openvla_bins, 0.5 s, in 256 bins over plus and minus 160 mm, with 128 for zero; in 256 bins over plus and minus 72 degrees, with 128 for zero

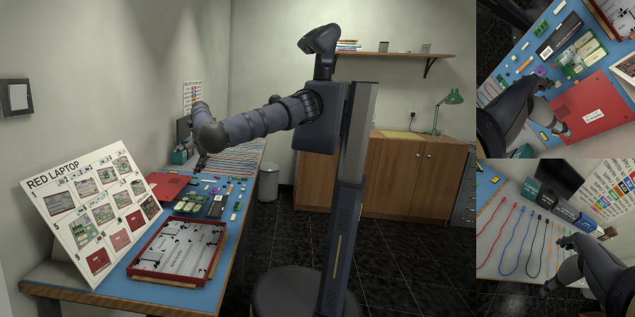R 91 -134 1659, -4 96 29, -90 -16 40, 96, tips 15 -12 123, 21 106 124, 4 106 125, -13 107 122, -28 104 102. L -214 14 1203, -70 63 34, -69 -71 -12, 96, tips 15 12 123, 21 -106 124, 4 -106 125, -13 -107 122, -28 -104 102. Base. Camera 522, 4 -96 -29

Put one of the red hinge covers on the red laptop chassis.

128 128 128 128 128 128 255 128 128 128 128 128 128 128 128 128 128 128 128 128 128 128 130 131 134 123 138 132 255 128 128 128 128 128 128 128 128 128 128 128 128 128 128 128 128 128 128
